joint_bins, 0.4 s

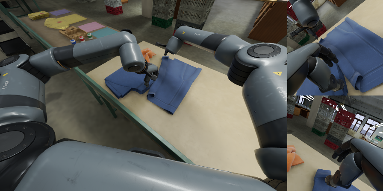R joints 92 28 -94 46 -129 38 -94, 833 -44 908, 44 14 -89, 88 -27 39, 48, tips 17 15 124, 26 79 124, 6 80 124, -16 81 121. L joints 64 63 -53 120 -118 70 -133, 486 38 920, 2 -1 -100, -91 42 -3, 47, tips 17 -16 124, 26 -79 125, 6 -80 125, -16 -81 121. Torso joints 559. Base. Head 10 55. Camera 121 12 1303, 57 10 -82, 17 -99 0

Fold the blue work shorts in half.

117 131 131 127 119 117 157 132 128 128 128 128 128 128 128 128 128 128 128 128 149 97 103 132 91 164 136 131 128 128 128 128 128 128 128 128 128 128 128 128 128 128 128 128 128 128
